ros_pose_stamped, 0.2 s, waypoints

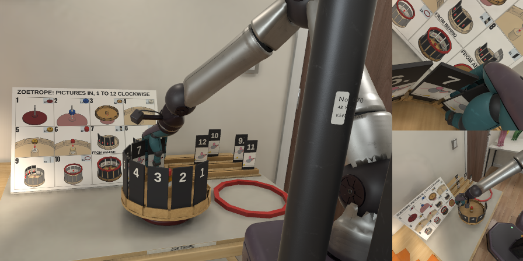R 510 361 106, 4 -3 -100, 86 51 2, 19, tips 15 30 125, 21 64 126, 4 64 126, -12 64 122, -28 63 109. Base. Camera -407 314 460, 96 -7 -26, -5 -100 8
pose: {position: {x: 0.5097, y: 0.3611, z: 0.1063}, orientation: {x: 0.495, y: 0.868, z: -0.002, w: 0.024}}
gripper: {position: 0.0187}
thumb: {thumb_x: 0.0151, thumb_y: 0.0299, thumb_z: 0.1245}
index: {index_x: 0.0212, index_y: 0.0637, index_z: 0.1256}
middle: {middle_x: 0.0037, middle_y: 0.0636, middle_z: 0.1257}
ring: {ring_x: -0.0123, ring_y: 0.0640, ring_z: 0.1217}
little: {little_x: -0.0278, little_y: 0.0634, little_z: 0.1089}
base: {forward: 0.0000, left: 0.0000, turn_left: 0.000}

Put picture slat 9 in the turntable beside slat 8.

pose: {position: {x: 0.5103, y: 0.3613, z: 0.1062}, orientation: {x: 0.495, y: 0.868, z: -0.002, w: 0.024}}
gripper: {position: 0.0179}
thumb: {thumb_x: 0.0152, thumb_y: 0.0306, thumb_z: 0.1243}
index: {index_x: 0.0212, index_y: 0.0629, index_z: 0.1257}
middle: {middle_x: 0.0038, middle_y: 0.0634, middle_z: 0.1259}
ring: {ring_x: -0.0128, ring_y: 0.0631, ring_z: 0.1212}
little: {little_x: -0.0279, little_y: 0.0650, little_z: 0.1089}
base: {forward: 0.0006, left: 0.0006, turn_left: 0.000}
